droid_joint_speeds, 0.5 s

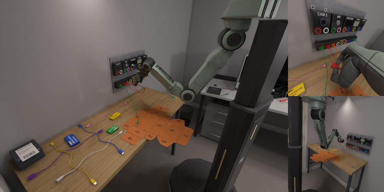R joints -42 22 110 -30 -99 68, 584 338 241, 19 33 -93, 85 -52 -1, 4, tips 23 41 128, 24 74 131, 8 54 76, -14 52 67. Torso joints 718. Base. Camera -363 879 689, 74 -50 -45, -56 -83 0

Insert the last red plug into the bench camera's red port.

[-0.09, 0.59, -0.76, -0.50, -0.31, 0.89, 1.00, 0.000, 0.000, 0.000, 0.000, 0.000, 0.000, 0.000, 0.000, 0.000, 0.000, 0.000, 0.000, 0.000, 0.000, 0.000, 0.000]
